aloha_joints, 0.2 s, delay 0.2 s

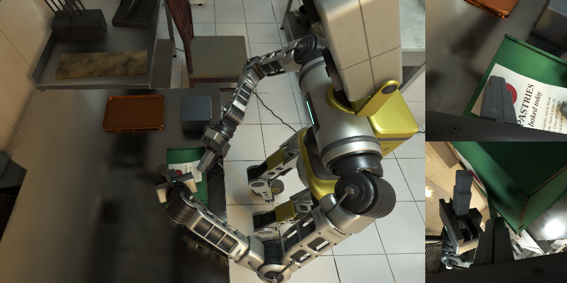R joints 27 37 -61 124 15 -31 -42, 401 38 86, 55 78 -29, -46 -1 -89, 0. L joints 33 23 -26 98 -111 77 -39, 495 51 79, 22 -74 -64, -96 -28 0, 0. Torso joints 422. Base. Camera 390 385 846, -3 -51 -86, -100 4 2
[0.568, 0.397, -0.459, 1.704, -1.943, 1.344, -0.683, 0.00, 0.465, 0.641, -1.064, 2.159, 0.268, -0.544, -0.726, 0.00, 0.422, 0.000, 0.000, 0.000]

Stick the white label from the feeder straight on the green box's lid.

[0.535, 0.414, -0.461, 1.755, -1.951, 1.343, -0.659, 0.00, 0.459, 0.653, -1.064, 2.190, 0.268, -0.556, -0.724, 0.14, 0.422, 0.000, 0.000, 0.000]
